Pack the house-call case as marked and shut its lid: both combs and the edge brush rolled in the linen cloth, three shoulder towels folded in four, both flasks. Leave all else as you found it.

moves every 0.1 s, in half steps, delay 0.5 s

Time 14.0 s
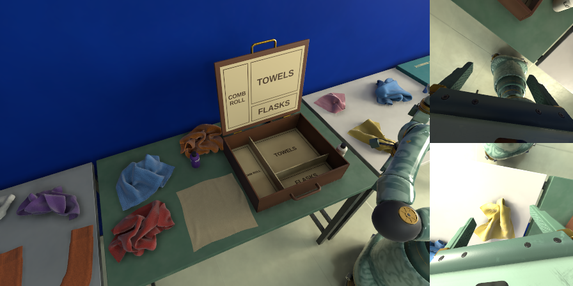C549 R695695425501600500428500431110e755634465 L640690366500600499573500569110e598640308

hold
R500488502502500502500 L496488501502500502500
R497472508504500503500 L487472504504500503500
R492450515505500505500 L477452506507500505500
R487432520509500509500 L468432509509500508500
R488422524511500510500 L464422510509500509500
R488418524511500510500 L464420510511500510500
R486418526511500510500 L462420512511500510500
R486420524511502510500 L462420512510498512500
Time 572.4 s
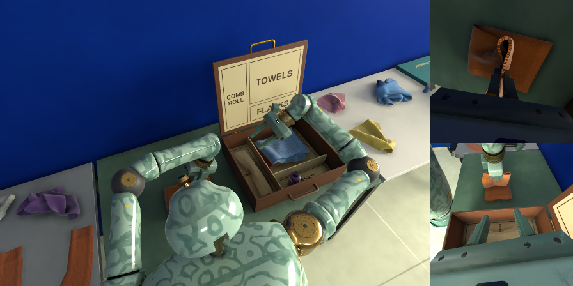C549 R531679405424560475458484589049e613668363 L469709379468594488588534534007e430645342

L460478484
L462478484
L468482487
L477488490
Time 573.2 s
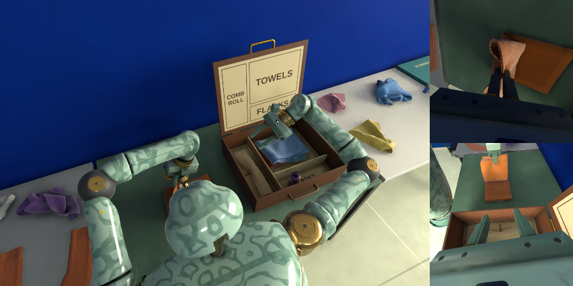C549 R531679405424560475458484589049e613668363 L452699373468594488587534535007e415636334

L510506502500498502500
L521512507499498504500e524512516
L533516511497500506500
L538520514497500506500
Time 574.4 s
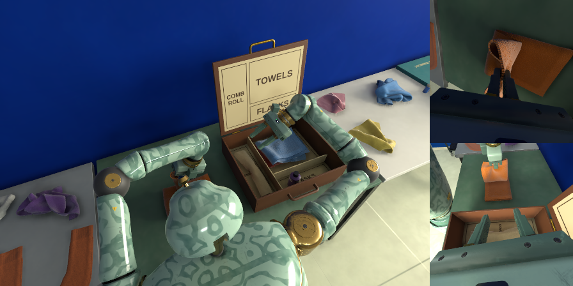C549 R531679405424560475458484589049e613668363 L459703375463592485585540535007e425639338

L521522507499500506500
L521524507499500506500e531536511
L519524505499500506500e522544512
L517522505499500504500
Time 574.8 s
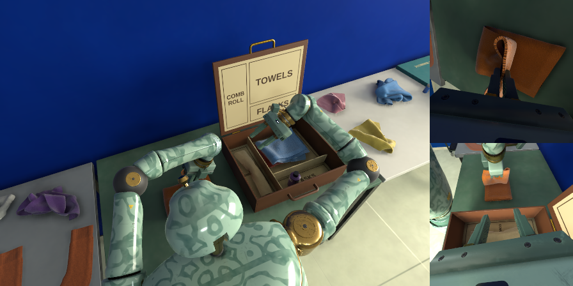C549 R531679405424560475458484589049e613668363 L466709378459589483583545534007e435644342

L515522504499500504500
L516522503497500506500e526532502
L516520499497500506500e515562508
L512520502e500582510
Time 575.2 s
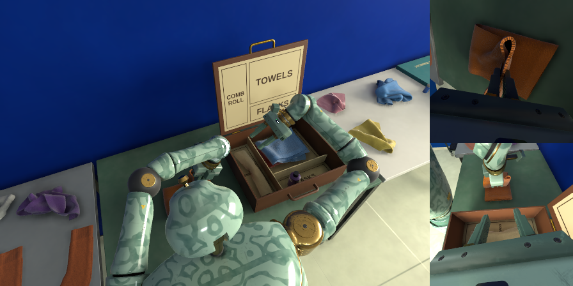C549 R531679405424560475458484589049e613668363 L471714380454587482581549533007e443649344

L503518505500500502500e497572506
L500514502e500550502
L500508500502500502500e500524500
Le500508500
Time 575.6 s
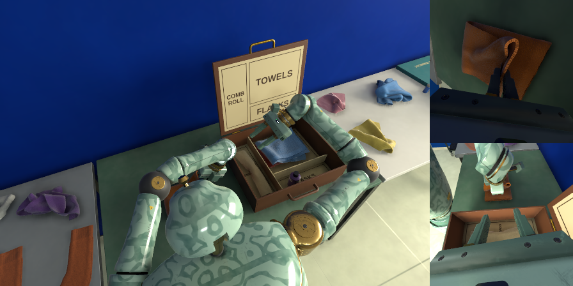C549 R531679405424560475458484589049e613668363 L475719381451585480579553532007e449657345

hold
hold
hold
L500498498500500500517
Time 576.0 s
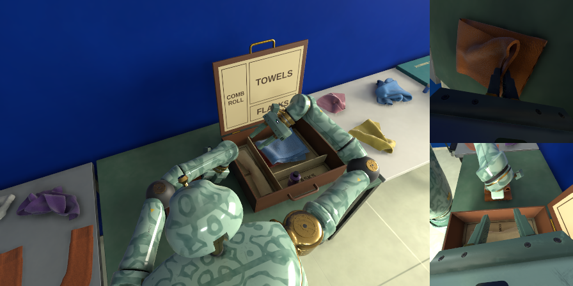C549 R530679405424560475458484589049e613668363 L476723382450584480578554531007e449671346

hold
hold
hold
hold
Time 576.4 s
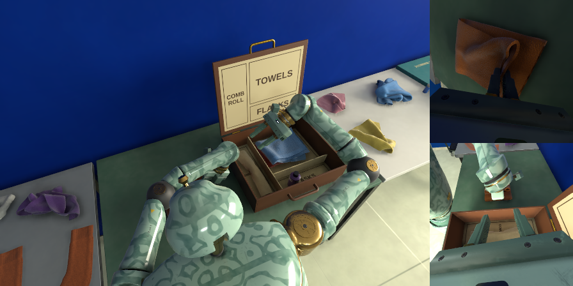C549 R531679405424560475458484589049e613668363 L476723382449584480578554532007e449672346

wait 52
L504498501503500494500
L508498503506500489500
L510498504509500483500
L514496504511500480500e464510500
L517496507514500478500e467508501
L521494509514502478500e472508500
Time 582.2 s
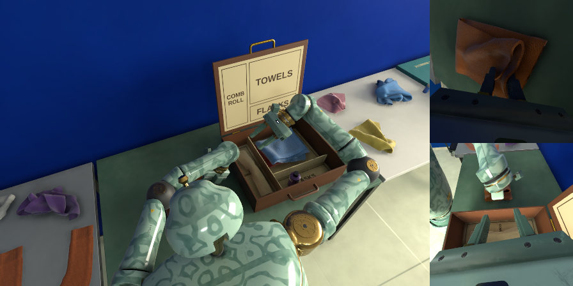C549 R531679405424560475458484589049e613668363 L477723382449584480578554532024e449672346

L523496508512502478500e478510500
L525496508510500477500e484510501
L529496511509500479500e486510498
L531494511511502480500e490506500
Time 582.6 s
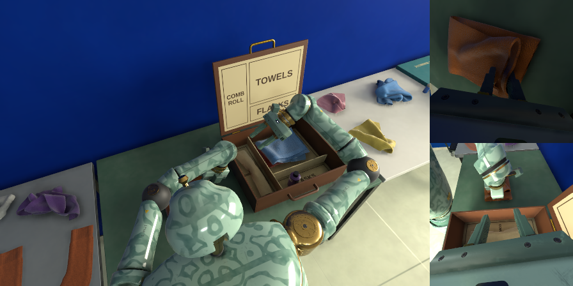C549 R531679405424560475458484589049e613668363 L479723383459590485583543535024e444674347

L527496508511500483500e490502500
L519496507508500487500e496502501
L510498504e498502500
hold
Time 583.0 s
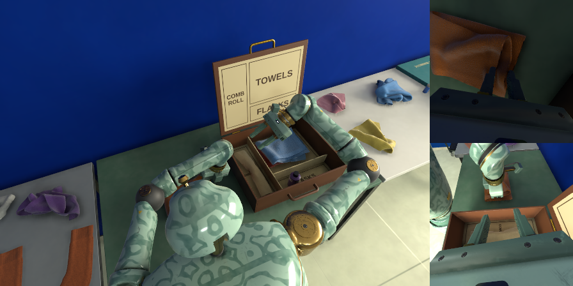C549 R531679405424560475458484589049e613668363 L484722385475597494589526537024e439676347

hold
hold
L500490500500500498500
L502480498501500496500
